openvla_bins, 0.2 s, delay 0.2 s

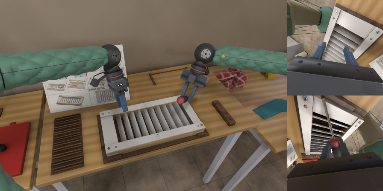R 197 8 842, -31 90 31, 80 42 -43, 27. L -87 44 752, 19 91 36, -42 -26 87, 57. Base. Camera 736, 1 -72 -70

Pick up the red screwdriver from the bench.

103 127 120 121 141 152 0 137 117 124 120 97 83 133 128 128 128
